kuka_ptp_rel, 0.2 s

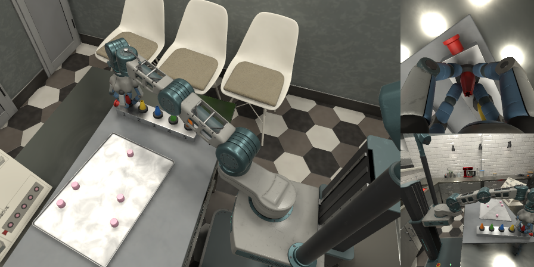R joints 20 0 64 25 17 89 132, 716 -260 77, 2 -1 -100, -98 -20 -1, 31, tips 0 -25 157, 25 0 157, 0 25 156, -25 0 156. Torso joints 583. Base. Camera 228 496 993, 13 -59 -79, -96 -28 5

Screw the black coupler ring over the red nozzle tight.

PTP_REL {A1 -0.08, A2 0.03, A3 0.06, A4 -0.15, A5 0.81, A6 0.08, A7 -0.77}
GRIP(16.5)
SET_index({index_x 1.1, index_y 0.0, index_z 0.3})
SET_middle({middle_x -1.0, middle_y 1.5, middle_z 1.1})
